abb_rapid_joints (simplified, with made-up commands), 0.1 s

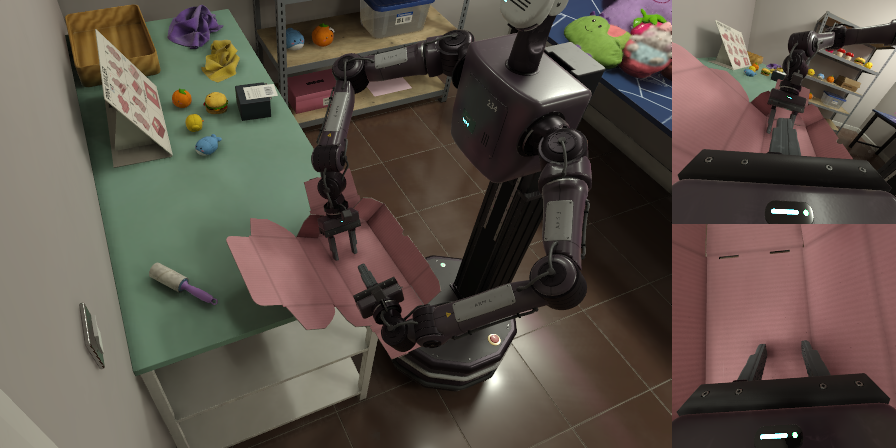R joints 69 32 -97 86 -49 3 -133, 473 -14 798, -3 48 -88, 100 5 0, 49. L joints 63 55 -101 77 2 67 -111, 498 142 921, -4 -100 -9, -97 1 24, 0. Torso joints 740. Base. Camera 925 847 2015, -29 -60 -75, -92 39 4
T_ROB_R: MoveAbsJ [69.2,31.7,-96.7,85.9,-49.2,3.1,-133.2], v10, fine, tool0;
T_ROB_R: g_MoveTo 49.4;
T_ROB_L: MoveAbsJ [62.8,55.3,-101.1,77.2,2.2,67.2,-110.6], v10, fine, tool0;
T_ROB_L: g_MoveTo 0.0;
Set_torso [739.9];
Set_base [0.0,0.0,0.0];

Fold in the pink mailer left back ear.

T_ROB_R: MoveAbsJ [70.4,27.5,-98.7,84.0,-52.8,-1.3,-130.6], v200, fine, tool0;
T_ROB_R: g_MoveTo 49.7;
T_ROB_L: MoveAbsJ [60.3,59.3,-98.3,75.2,2.5,65.0,-106.9], v400, fine, tool0;
Set_torso [739.0];
Set_base [0.1,0.2,0.0];
